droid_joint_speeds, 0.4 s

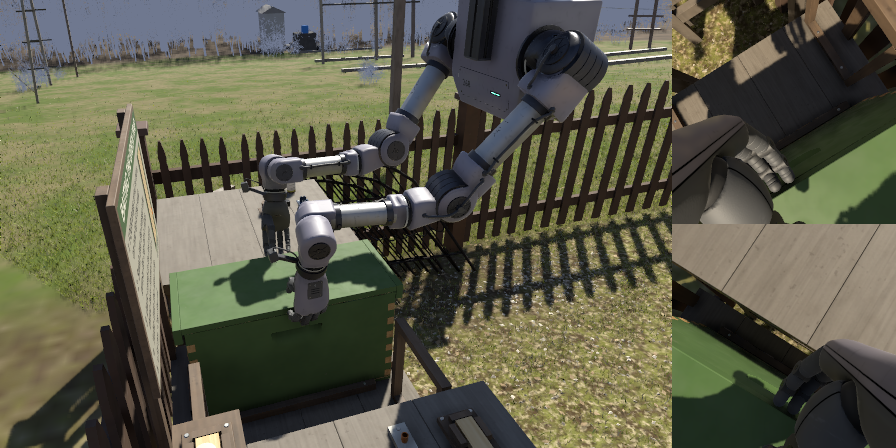R joints 32 -9 60 6 -86 99, 597 -116 101, 12 78 -62, 0 -62 -78, 37, tips 15 22 124, 23 73 126, 5 75 125, -13 73 122, -34 74 109. L joints 32 -9 60 6 -86 99, 597 117 100, 12 -78 -62, 0 -62 78, 36, tips 15 -21 124, 23 -72 125, 5 -73 125, -13 -72 122, -34 -77 109. Torso joints 606. Base. Camera 784 1018 783, -27 -84 -47, -95 31 -1

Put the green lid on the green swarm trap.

[-0.01, 0.07, 0.29, 0.06, -0.28, 0.00, 0.63, 0.000, 0.000, 0.000, 0.000, 0.000, 0.000, 0.000, -0.003, 0.002, 0.000, 0.000, 0.000, 0.000, 0.000, 0.000, -0.02, 0.07, 0.29, 0.06, -0.28, 0.00, 0.62, 0.000, 0.000, 0.000, 0.000, 0.000, 0.000, 0.000, 0.000, 0.000, 0.000, 0.000, 0.000, 0.002, 0.009, 0.001, 0.000, 0.000, 0.000, 0.000]
